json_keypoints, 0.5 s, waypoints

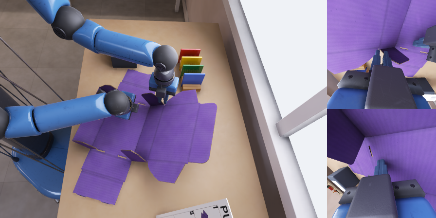R 461 70 15, 6 44 -90, -11 -89 -45, 0. L 586 92 83, 6 -1 -100, -99 12 -6, 11. Base. Camera 585 -327 769, 1 48 -88, 99 13 8
{"right": {"points": [454.5, 17.4, 122.4, 462.5, 79.3, 19.4, 460.3, 61.5, 10.5]}, "left": {"points": [579.1, 92.8, 202.6, 570.7, 94.0, 81.9, 601.6, 90.1, 83.8]}, "base": [0.0, 0.0, 0.000]}

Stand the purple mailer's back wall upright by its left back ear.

{"right": {"points": [454.2, 18.5, 111.0, 461.7, 79.4, 7.3, 459.5, 61.1, -1.5]}, "left": {"points": [509.2, 102.9, 204.8, 516.2, 102.2, 84.0, 547.4, 98.5, 90.0]}, "base": [0.2, 0.0, 0.000]}
